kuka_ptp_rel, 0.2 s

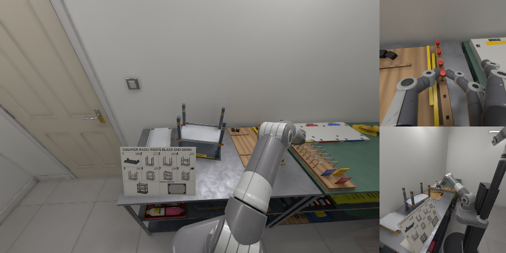R joints 44 63 -27 66 82 51 -24, 626 -668 106, 74 -26 -61, -33 -94 0, 9, tips 0 -17 175, 30 97 175, 0 15 177, -30 94 176. Torso joints 786. Base. Camera 23 137 806, 75 -17 -64, -22 -97 0

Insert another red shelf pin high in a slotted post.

PTP_REL {A1 -0.66, A2 -1.11, A3 -0.54, A4 0.46, A5 -1.65, A6 0.48, A7 1.22}
GRIP(0.0)
